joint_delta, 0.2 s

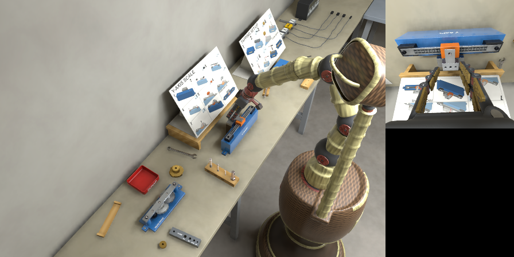R joints 14 -10 33 111 9 24 -17, 542 -111 145, 39 -4 -92, 8 100 0, 57. Torso joints 163. Base. Camera 13 1050 1472, 38 -54 -75, -86 -51 -7

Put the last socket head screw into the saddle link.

R540485481500479537503463 B500500500
